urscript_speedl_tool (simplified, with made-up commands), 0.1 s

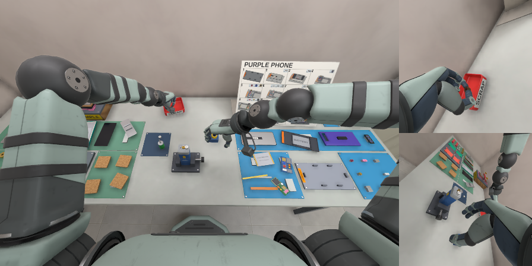R 63 451 274, 0 100 -1, -90 0 43, 52, tips 12 7 105, 20 71 106, 5 71 105, -8 34 55. L -134 533 524, 5 99 11, -32 12 -94, 2, tips 15 -28 90, 16 -48 91, 5 -38 54, -8 -35 48. Base. Head 0 55. Camera 622, 0 82 57, 100 0 0

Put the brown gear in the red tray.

right: speedl(in_tool([0.000, 0.000, 0.000, 0.00, 0.00, 0.00]), a=5)
right: rq_move(90)
right: set_thumb([0.000, 0.000, 0.000])
right: set_index([0.000, 0.000, 0.000])
right: set_middle([0.000, 0.000, 0.000])
right: set_ring([0.000, 0.000, 0.000])
left: speedl(in_tool([-0.119, -0.160, 0.119, 0.15, 0.00, 0.05]), a=5)
left: rq_move(255)
left: set_thumb([0.000, 0.000, 0.000])
left: set_index([0.000, 0.000, 0.000])
left: set_middle([0.000, 0.000, 0.000])
left: set_ring([0.000, 0.000, 0.000])
set_base([0.000, 0.000, 0.00])
set_head([0.00, 0.00])
